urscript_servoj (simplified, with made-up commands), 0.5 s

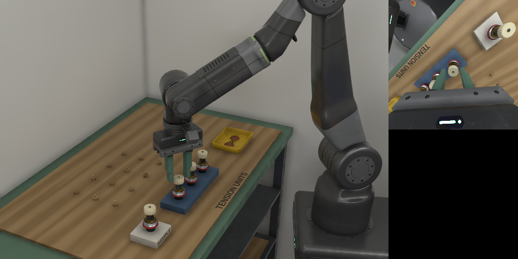R joints -18 24 98 0 58 71, 469 64 98, 0 0 -100, 81 59 0, 34. Torso joints 412. Camera 285 1140 780, 12 -88 -46, -99 -14 0
servoj([-0.3111, 0.4195, 1.7080, 0.0020, 1.0169, 1.2466])
rq_move(175)
set_torso([0.412])

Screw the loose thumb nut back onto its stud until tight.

servoj([-0.3121, 0.4355, 1.7174, 0.0019, 0.9928, 1.2479])
rq_move(224)
